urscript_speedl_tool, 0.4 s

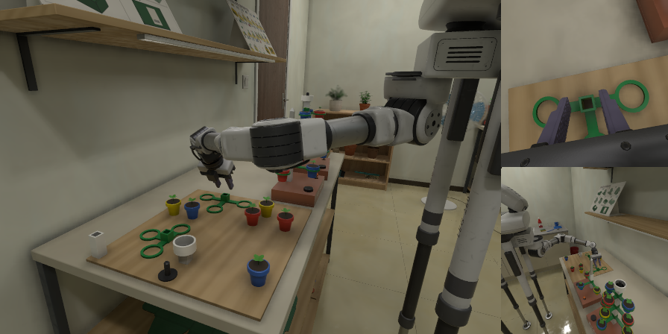R -89 360 932, 22 83 51, 93 -1 -38, 40. Base. Camera 434, 0 30 95, 100 -1 0

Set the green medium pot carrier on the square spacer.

speedl(in_tool([-0.048, -0.001, 0.072, 0.00, 0.00, 0.00]), a=5)
rq_move(163)
set_base([0.000, 0.000, 0.000])
